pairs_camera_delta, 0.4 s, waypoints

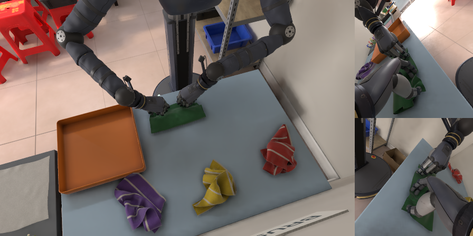R -91 -33 953, 3 46 89, 96 -27 10, 40, tips 14 19 124, 24 76 125, 6 71 125, -10 40 66, -21 39 60. L 48 -78 971, 2 45 89, 96 -27 11, 38, tips 15 -19 124, 24 -77 126, 6 -68 125, -10 -40 66, -22 -39 60. Base. Camera 847, -3 -45 -89

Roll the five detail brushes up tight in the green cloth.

R: position x=-1 y=+1 z=+3 rotation rx=+0.2 ry=+0.0 rz=-0.1 grip=-13 thumb thumb_x=+0 thumb_y=+7 thumb_z=+0 index index_x=+0 index_y=-7 index_z=+0 middle middle_x=+0 middle_y=-6 middle_z=+0 ring ring_x=+0 ring_y=+0 ring_z=+0 little little_x=+1 little_y=+0 little_z=+0 | L: position x=+2 y=+1 z=+3 rotation rx=+0.2 ry=+0.3 rz=-0.2 grip=-10 thumb thumb_x=+0 thumb_y=-7 thumb_z=+0 index index_x=+0 index_y=+2 index_z=-1 middle middle_x=+0 middle_y=+8 middle_z=+0 ring ring_x=+0 ring_y=+0 ring_z=-1 little little_x=+1 little_y=+0 little_z=-1 | base forward=+0 left=+0 turn_left=+0.0
